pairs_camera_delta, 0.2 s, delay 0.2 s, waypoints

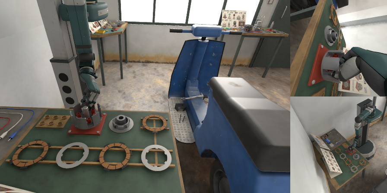R -259 42 696, -38 92 -4, 78 30 -55, 10, tips 18 29 124, 16 62 125, 6 44 65. Base. Camera 499, 3 -83 -55

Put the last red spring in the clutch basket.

position x=+1 y=-51 z=-34 rotation rx=-0.1 ry=+0.2 rz=+0.3 grip=+4 thumb thumb_x=-3 thumb_y=-1 thumb_z=+1 index index_x=-1 index_y=+2 index_z=+0 middle middle_x=+0 middle_y=+0 middle_z=+2 | base forward=+0 left=+0 turn_left=+0.0
